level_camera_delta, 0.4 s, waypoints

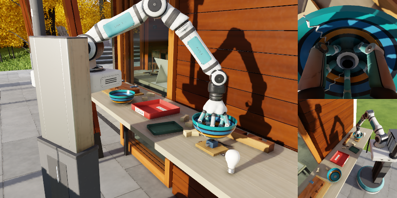R 303 449 1025, -1 100 0, 27 0 -96, 65, tips 0 -41 147, 38 -13 147, 23 33 147, -24 32 147, -38 -13 147. Base. Camera 547, 0 28 96, 100 -1 0

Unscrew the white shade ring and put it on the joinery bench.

R500499500500597500501t500500500i499500500m500500500r500500500l500500500 B500500500
